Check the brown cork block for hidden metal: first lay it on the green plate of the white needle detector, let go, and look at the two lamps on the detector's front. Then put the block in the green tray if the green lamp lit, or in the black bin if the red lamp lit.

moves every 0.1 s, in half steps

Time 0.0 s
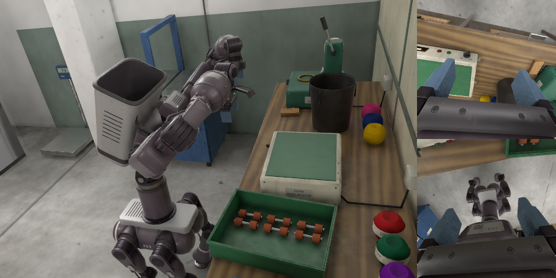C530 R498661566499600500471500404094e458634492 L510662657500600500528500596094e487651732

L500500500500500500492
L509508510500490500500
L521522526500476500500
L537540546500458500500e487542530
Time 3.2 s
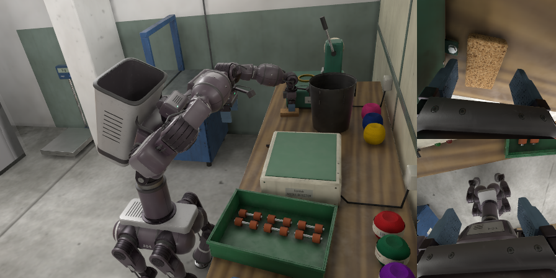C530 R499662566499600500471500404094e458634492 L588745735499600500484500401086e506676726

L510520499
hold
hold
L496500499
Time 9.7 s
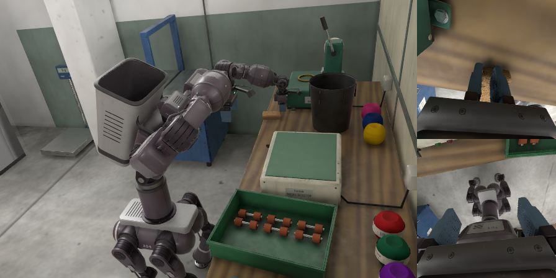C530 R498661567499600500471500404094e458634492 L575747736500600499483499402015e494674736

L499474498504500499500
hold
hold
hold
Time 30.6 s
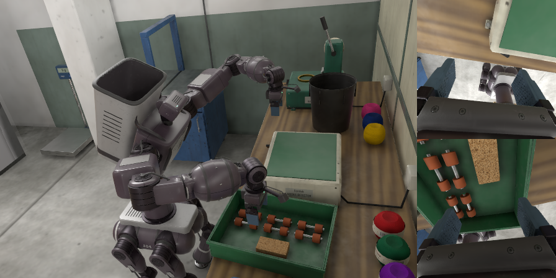C530 R513715482500600500462500408094e430665460 L555700642500600500472500404094e511661715

R484488510e489496499
R497500503
hold
hold
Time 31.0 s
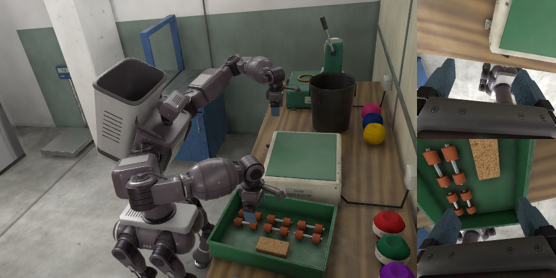C530 R512714482500600500462500408094e428664460 L556700642500600500472500404094e511661715

hold
hold
hold
hold
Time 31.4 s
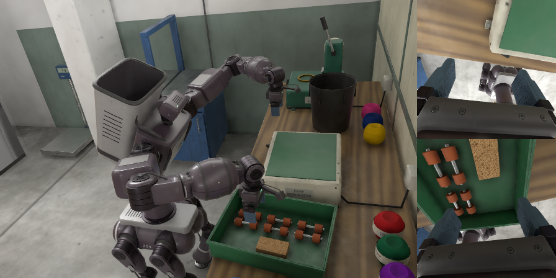C530 R512714482500600500462500408094e428664460 L556700642500600500472500404094e511661715

hold
hold
hold
R500500500
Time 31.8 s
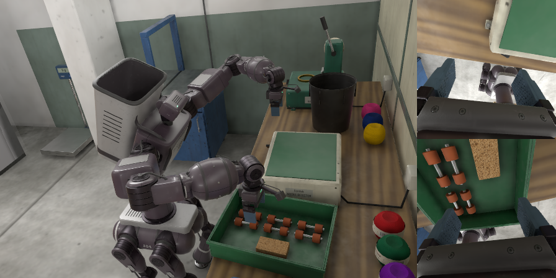C530 R512714482500600500462500408094e428664460 L556700642500600500472500404094e511661715

hold
hold
hold
hold
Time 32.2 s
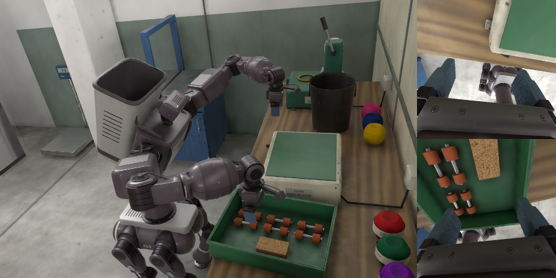C530 R512714482500600500462500408094e428664460 L556700642500600500472500404094e511661715

done
